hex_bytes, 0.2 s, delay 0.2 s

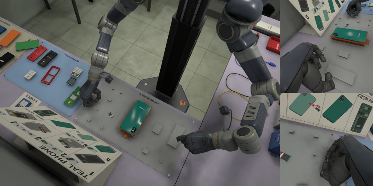R -187 871 416, 18 96 -21, -76 0 -65, 1, tips 17 34 106, 18 58 108, 6 43 70, -10 41 62, -21 39 56. L 231 763 229, -11 91 39, 97 0 26, 17, tips 17 -24 106, 17 -69 108, 6 -43 74, -10 -41 66, -21 -39 59. Base. Camera 880, 4 87 49, 100 -5 0

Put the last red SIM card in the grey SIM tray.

9A577A8437F280280BFFF8008008008008008008008008008008008007FB80080E7F9801800800800800D1D800800800800800800800800800800800800800800800800800800
